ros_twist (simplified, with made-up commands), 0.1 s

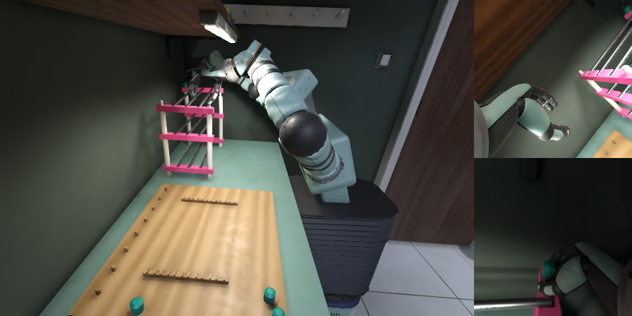R 735 -372 348, 26 49 -83, 91 -42 3, 36, tips 14 16 104, 18 63 105, 5 65 104. L 540 170 384, 42 -7 -90, -89 16 -43, 40, tips 13 -11 105, 17 -64 105, 4 -65 106. Base. Camera 391 875 512, 4 -90 -42, -100 -6 4

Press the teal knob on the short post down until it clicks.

right_twist: {linear: {x: 0.001, y: -0.004, z: 0.045}, angular: {x: 0.00, y: 0.00, z: 0.00}}
right_gripper: {position: 0.020}
right_thumb: {thumb_x: 0.001, thumb_y: 0.017, thumb_z: -0.002}
right_index: {index_x: 0.000, index_y: 0.000, index_z: 0.000}
right_middle: {middle_x: 0.000, middle_y: -0.009, middle_z: 0.000}
left_twist: {linear: {x: 0.003, y: -0.004, z: -0.001}, angular: {x: 0.00, y: 0.00, z: 0.00}}
left_gripper: {position: 0.041}
left_thumb: {thumb_x: 0.000, thumb_y: 0.000, thumb_z: 0.000}
left_index: {index_x: 0.000, index_y: 0.000, index_z: 0.000}
left_middle: {middle_x: 0.000, middle_y: 0.000, middle_z: 0.000}
cmd_vel: {linear: {x: 0.000, y: 0.000}, angular: {z: 0.00}}
